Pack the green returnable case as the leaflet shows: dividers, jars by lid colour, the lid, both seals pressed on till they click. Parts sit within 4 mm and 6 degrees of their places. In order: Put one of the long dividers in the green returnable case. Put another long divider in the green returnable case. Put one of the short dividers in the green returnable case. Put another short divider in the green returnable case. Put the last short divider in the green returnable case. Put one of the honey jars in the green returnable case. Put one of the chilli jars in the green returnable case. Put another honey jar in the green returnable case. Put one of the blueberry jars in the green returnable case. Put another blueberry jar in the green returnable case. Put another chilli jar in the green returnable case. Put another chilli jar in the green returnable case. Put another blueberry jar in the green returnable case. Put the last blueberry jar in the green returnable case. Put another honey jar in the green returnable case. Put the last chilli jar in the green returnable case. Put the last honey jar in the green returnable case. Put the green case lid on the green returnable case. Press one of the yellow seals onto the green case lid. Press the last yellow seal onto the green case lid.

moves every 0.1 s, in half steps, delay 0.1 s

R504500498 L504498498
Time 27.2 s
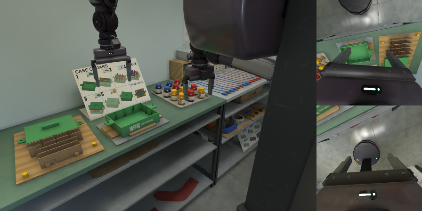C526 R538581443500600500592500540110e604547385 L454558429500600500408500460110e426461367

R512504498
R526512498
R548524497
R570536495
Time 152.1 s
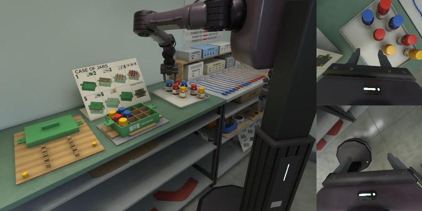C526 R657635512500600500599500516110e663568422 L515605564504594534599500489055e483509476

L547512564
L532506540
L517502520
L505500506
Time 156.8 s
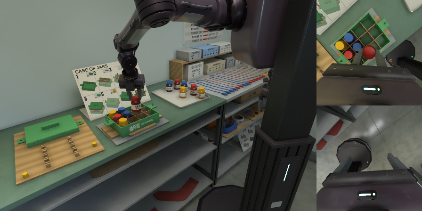C526 R657635512500600500599500516110e662567423 L466592467504594535599500490037e498493386

L493510481
L500502496
hold
hold
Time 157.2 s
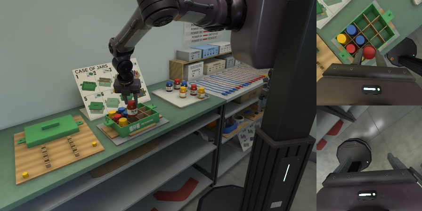C526 R657635512500600500599500516110e662568423 L463595462504594534600500490037e499492385

L502510499501500502500
L502524499
L501528502
L503528501
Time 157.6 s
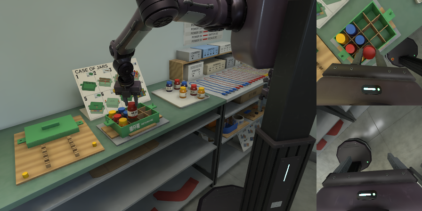C526 R657635512500600500599500516110e662568423 L463598462503594535600500490037e498493386

L502534499e489514508
L501538497e488520511
L502542499
L502542499
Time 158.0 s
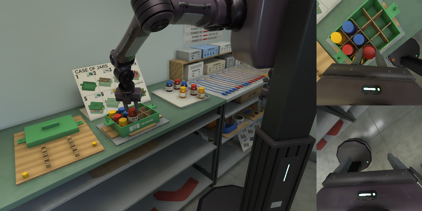C526 R657635512500600500599500516110e662567423 L463606462503594535599500490037e495496388

L503532501
L504520498
L503508496
hold
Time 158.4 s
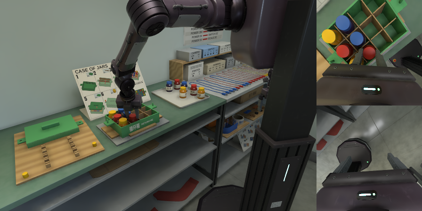C526 R657635512500600500599500516110e662568423 L463614462503594535599500490037e492498391

hold
hold
L502500499498500501512
hold
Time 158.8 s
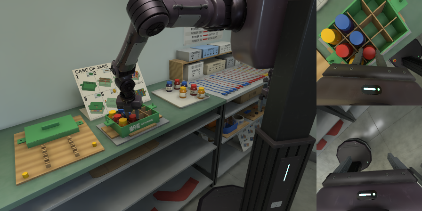C526 R657635512500600500599500516110e662568423 L463615462503594535600500490037e492498391

hold
hold
hold
hold
